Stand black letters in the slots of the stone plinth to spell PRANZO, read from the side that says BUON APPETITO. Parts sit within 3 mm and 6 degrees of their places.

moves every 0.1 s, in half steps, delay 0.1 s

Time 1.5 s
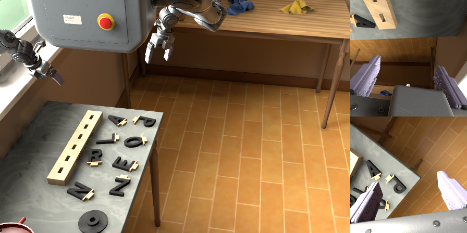C536 R479723663473596505580519557094e532641597 L370723624526586545413501549094e305609565

hold
B501498500
B503491500
B506482500
B510474500
B513466500
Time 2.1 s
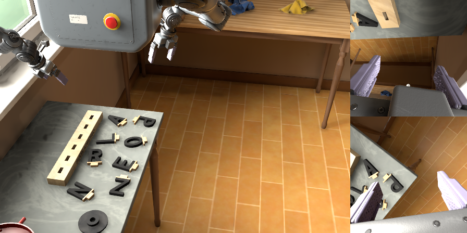C536 R484723664473596505580519557094e536641597 L376723624526586545413501549094e309609566

B515458500
B517452500
B520447499
B521442499
B522439500
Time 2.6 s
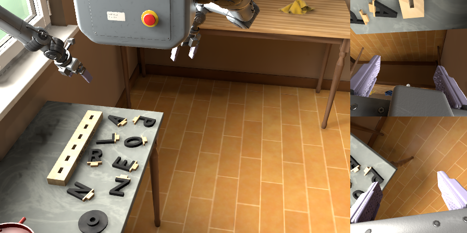C536 R512723668473596505580519557094e562641602 L403723629526586545413501549094e334609570

B523437500
B523437500
B523437500
B523439500
B522442499
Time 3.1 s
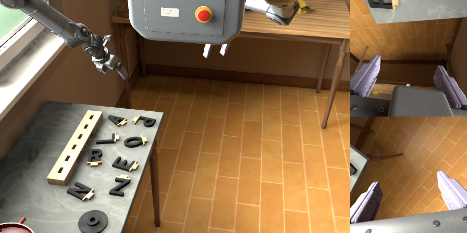C536 R549723674473596505580519557094e598641607 L440723635526586545413501549094e370609576

B520446499
B518450500
B515456500
B513464500
B511472500
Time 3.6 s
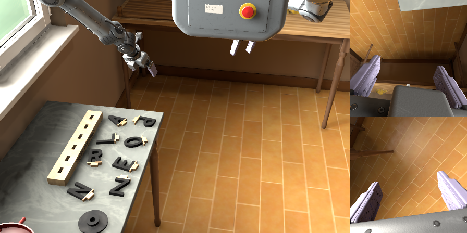C536 R578723679473596505580519557094e629641612 L470723640527585545413501549094e401609582

B508479500
B504488500
hold
hold
hold
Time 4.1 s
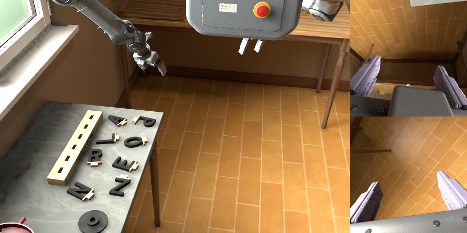C536 R586723680473596505580519557094e639641614 L477723641526586545413501549094e411609583

hold
hold
hold
R500502500 L500502500
R500514500e500514500 L500514500e500514500
R500528500e500530500 L500528500e500528502
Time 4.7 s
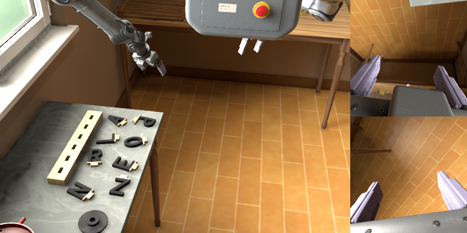C536 R586723680473596505580519557094e639641614 L477723641526586545413501549094e411609583

R500536498e500538500 L500536500e500534502
R500532500e502534500 L500532500e500532502
R500520500e502522500 L500520500e500520502
hold
R500500502
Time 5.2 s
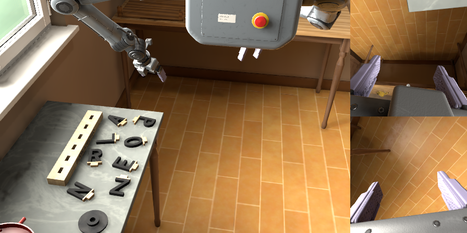C536 R586731680473596505580519557094e639649614 L477731641526586545413501549094e411617583

hold
hold
hold
L498506494500506498480
L495512484502512498500
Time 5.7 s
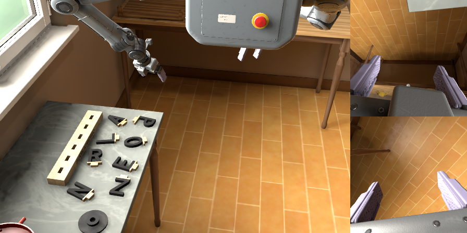C536 R586731680473596505580519557094e639649614 L477731641527585545413501550094e411617583

L488524469504518496500
L483536457504524494500
L476546442504528494500
L472552434504528494500
L470554430504528494500
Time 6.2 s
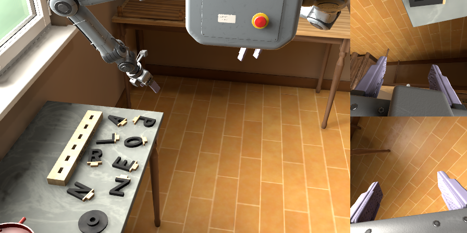C536 R586731680473596505580519557094e639649614 L472740630539583540426503567074e411618581

L470554428506528494500
L470556428506528494500
L470556428504528494500
L470554430504528494500
L470554430504528494500
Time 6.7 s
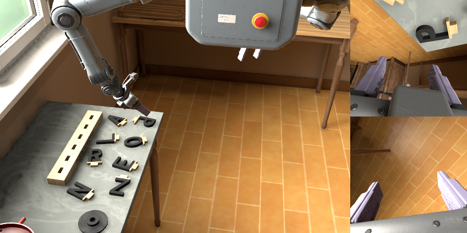C536 R586731680473596505580519557094e639649614 L464756610554578532447502585074e413626572

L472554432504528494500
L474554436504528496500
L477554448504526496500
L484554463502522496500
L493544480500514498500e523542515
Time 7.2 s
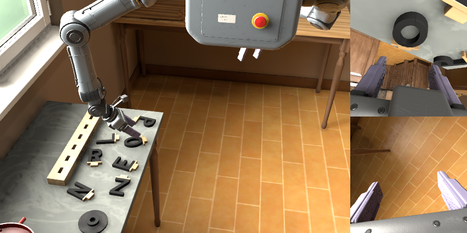C536 R586731680473596505580519557094e639649614 L457771593565574520470500596074e418639568

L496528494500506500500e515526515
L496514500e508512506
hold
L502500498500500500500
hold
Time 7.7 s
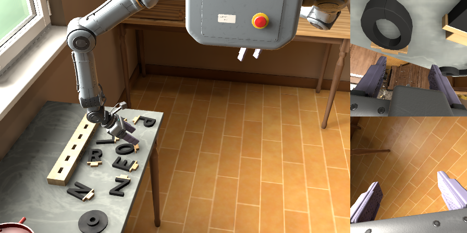C536 R586731680473596505580519557094e639649614 L457776591566573517475500597074e422646570

hold
hold
L496500496500500500496
L482500475
L465500452e498498496
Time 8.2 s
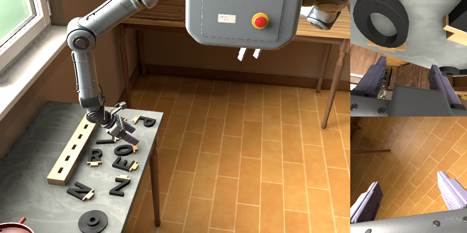C536 R586731680473596505580519557094e639649614 L456776590566573517475500597074e422646570

L456500439e500500496
L459498447e503504490
L476498464e502504492
Le502502498
hold
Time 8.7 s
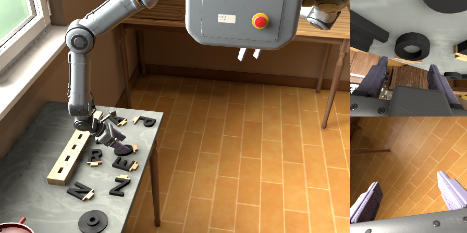C536 R586731680473596505580519557094e639649614 L447776578566573517475500597070e422646568

hold
hold
hold
hold
L500518500
L500534500
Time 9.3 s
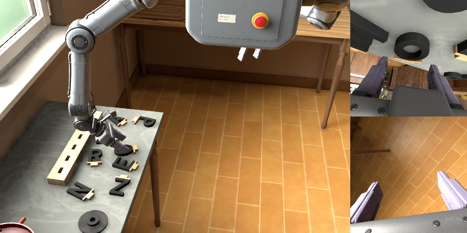C536 R586731680473596505580519557094e639649614 L447776578566573517475500597070e422646568

L504530500
L500518500500500500460
L496510500500500502460e510514507
L500506500500500502460e505508508
L502502502500500500500e502504504
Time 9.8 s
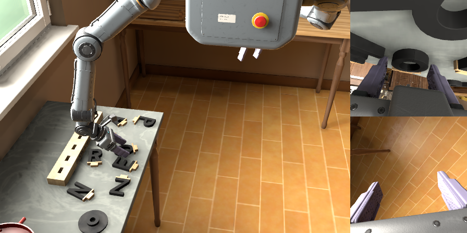C536 R586731680473596505580519557094e639649614 L447782578566573517475500597070e428653568

L500500500500500500460
L498500500500500500490
L500500500500500500490
L500500500500500500490
L500500500
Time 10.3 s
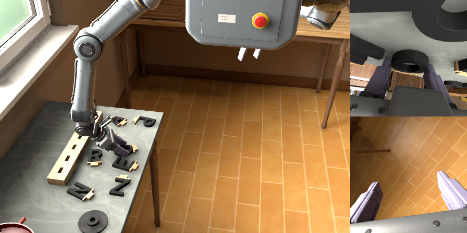C536 R586731680473596505580519557094e639649614 L447782578566573517475500597057e428654568

hold
hold
hold
L500488500
L498476502500500502500
L489462509499502514500
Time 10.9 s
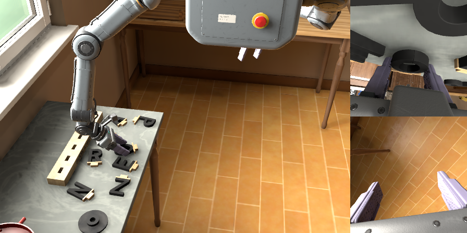C536 R586731680473596505580519557094e639649614 L447781578566574517475500597057e427652569

L485452519500506526500
L474458532500510538500
L467470544497510548500
L463474554497512552500
L456474559499512552500
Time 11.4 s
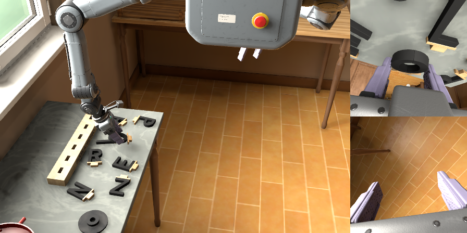C536 R586731680473596505580519557094e639649614 L441770586538591512483494598057e415632579

L452476563499512552500
L452478563499512554500
L454480565499512554500
L454482563499510554500
L452486565499510554500
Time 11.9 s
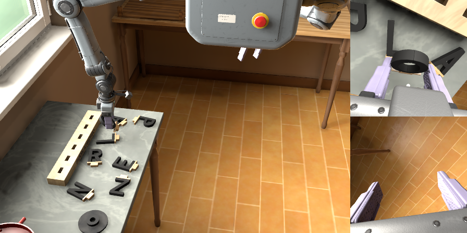C536 R586731680473596505580519557094e639649614 L428764603490599509499491600057e413622587

L452488565497512552500
L454490563497512554500
L456492561499510554500
L457496553499510552500
L455500543499510548500
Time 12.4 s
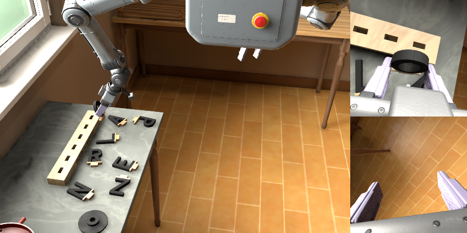C536 R586731680473596505580519557094e639649614 L415761621445583511513496599057e417632591

L456506533500508536500
L459512521501504522500
L469510510
L482506505
L490504501
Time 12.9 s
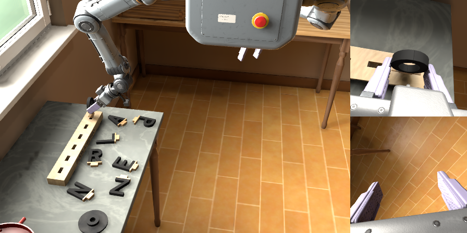C536 R586731680473596505580519557094e639649614 L405762627428568514519500598057e424641598

hold
hold
hold
L502504498500500502500e505504510
L502508498e509506513
L502510500e509506511
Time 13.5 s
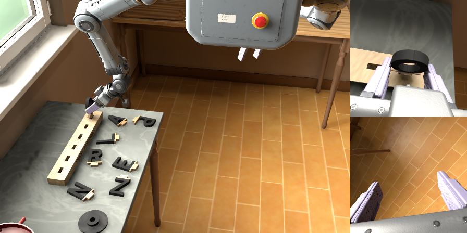C536 R586731680473596505580519557094e639649614 L404763627428568514519500598057e425642599

L498510500e507506508
L500512500e507508508
L500512500e509508509
L500512500e509508509
L502512500e509508509
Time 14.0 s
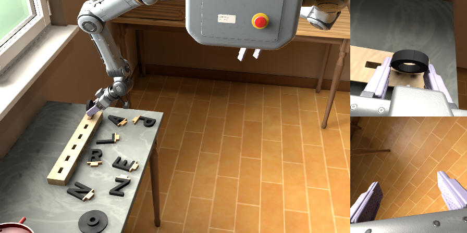C536 R586731680473596505580519557094e639649614 L404766627427567513519501598057e427644602

L502508500500502500500
L500502500
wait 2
L500500500500500500510
L500500500500500500506
hold
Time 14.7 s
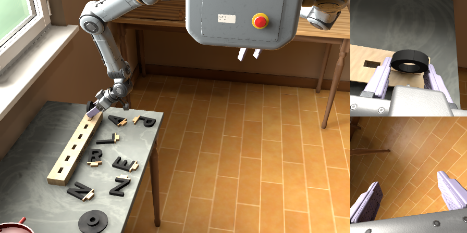C536 R586731680473596505580519557094e639649614 L404768627427567514520500598057e428645603

hold
hold
hold
L506498498
L514496497
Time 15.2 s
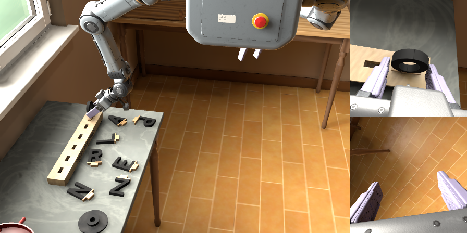C536 R586731680473596505580519557094e639649614 L404768627427567514520500598063e428645603

L527492490502496498500e501496508
L537488480504492494500e501492514
L542490465507484488500e494486504
L538498442513474481500
L531506420518468475509
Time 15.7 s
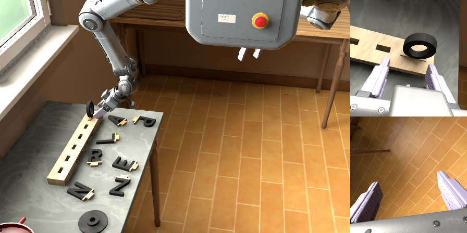C536 R586731680473596505580519557094e639649614 L413765621431572511510495599063e428643604

L528508406518466471500
L530508398518466471500
L533508394518466471500
L533508392518466471500
L531506394518466471500
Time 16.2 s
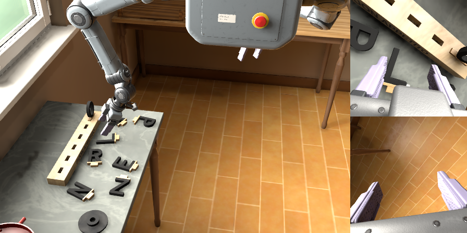C536 R586731680473596505580519557094e639649614 L422767594450586505474479594072e420636596

L533506396520466473500
L533506396520466473500
L533506396518466471500
L530506398520468471500
L532506398520466471500
